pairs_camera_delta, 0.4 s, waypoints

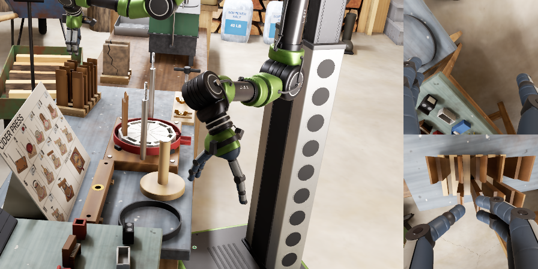R -484 -321 2100, -8 93 37, -7 36 -93, 14, tips 0 -16 145, 12 15 146, -12 15 147. L 39 123 1323, -8 89 45, 77 34 -54, 126, tips 0 75 145, 12 -74 147, -12 -74 147. Base. Camera 905, 8 -89 -44

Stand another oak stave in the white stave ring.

R: position x=-16 y=+35 z=+36 rotation rx=+0.0 ry=+4.3 rz=+2.4 grip=-1 thumb thumb_x=+0 thumb_y=+0 thumb_z=+0 index index_x=+0 index_y=+0 index_z=+0 middle middle_x=+0 middle_y=+0 middle_z=+0 | L: position x=+0 y=+0 z=+0 | base forward=+0 left=+0 turn_left=+0.0
